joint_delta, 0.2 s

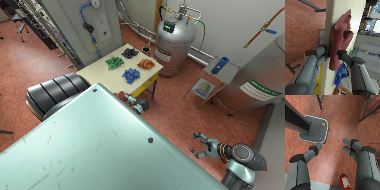R joints -12 6 126 34 -112 -1, 322 -156 922, -5 43 -90, 96 25 7, 55, tips 0 -36 145, 12 35 147, -12 36 147. L joints -14 -3 91 -60 -84 -77, 312 413 801, -3 84 -55, -3 55 84, 2, tips 0 13 147, 12 -6 148, -12 -6 147. Torso joints 803. Base. Head 40 60. Camera 103 43 1548, 38 32 -87, 64 -77 0

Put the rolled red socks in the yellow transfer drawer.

R500500500500500500501t500500500i500501501m500499500 L497532553608467463498t500473484i500523488m500520489 B500500500 E499500
